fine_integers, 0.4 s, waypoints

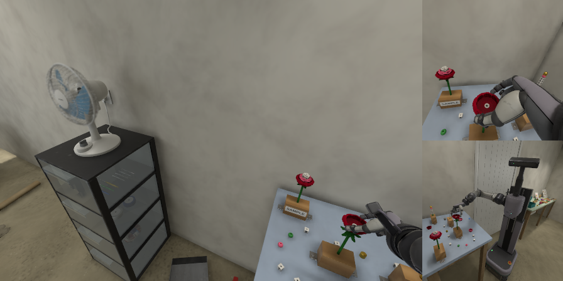R 509 -286 973, 51 41 -76, 64 -77 2, 35, tips 13 6 105, 12 69 106, 5 38 53, -9 36 47. Base. Camera 139 15 1387, 85 16 -50, 19 -98 0
50892,-28624,97326,-25873,-9547,-9745,3526,1287,572,10495,1225,6919,10552,513,3798,5294,-858,3580,4671,0,0,0

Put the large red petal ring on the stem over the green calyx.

50900,-28634,95389,-25869,-9555,-9746,2079,1361,1768,10473,1312,5805,10449,515,3801,5287,-856,3584,4664,-35,-3,-1
